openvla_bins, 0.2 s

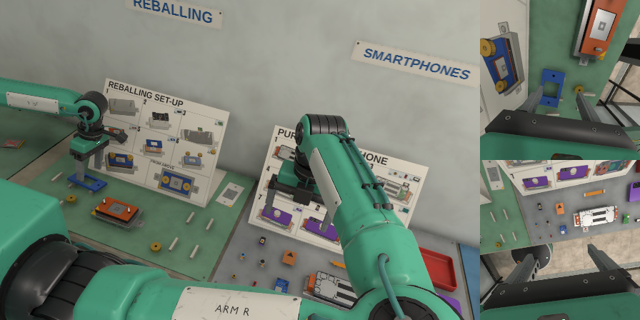R 119 119 744, -11 78 61, 94 28 -19, 110. L -448 31 1047, -24 83 50, -30 42 -85, 68. Base. Camera 793, 11 -78 -61

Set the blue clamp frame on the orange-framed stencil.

128 128 128 128 128 128 255 117 119 136 125 126 130 167 128 128 128
